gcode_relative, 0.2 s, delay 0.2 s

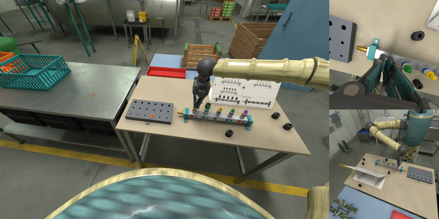R 665 -98 100, -1 1 -100, 0 -100 -1, 6. Base. Camera 128 11 619, 66 10 -74, 15 -99 0

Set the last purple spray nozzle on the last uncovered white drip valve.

G91 G1 X0.0 Y-0.3 Z-4.3 A0.0 B0.0 C0.0 S0.0
